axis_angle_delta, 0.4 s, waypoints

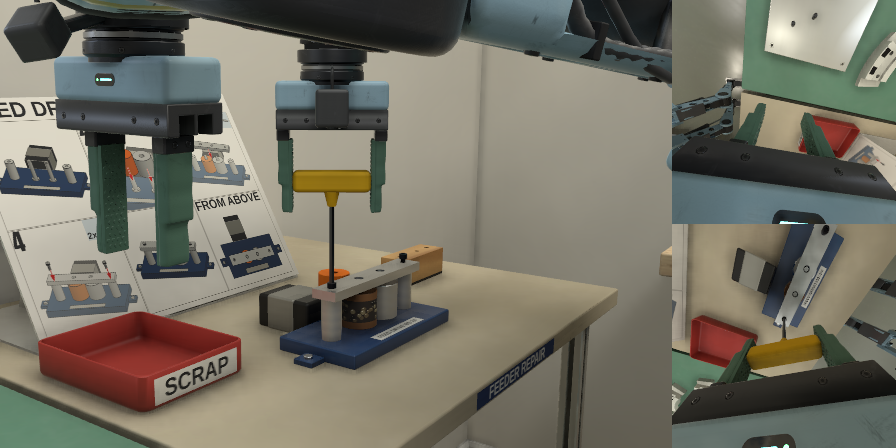R 481 88 166, 0 0 -100, -84 -54 0, 79. L 438 390 181, 1 0 -100, 100 -6 1, 50. Base. Camera 55 748 289, 53 -83 -19, -84 -54 0

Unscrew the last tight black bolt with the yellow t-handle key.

right position: 0.1 0.1 -0.1; rotation: 0.00 -0.01 1.00 49.2; gripper: 6.9
left position: 0.0 0.0 0.0
base: 0.0 0.0 0.0
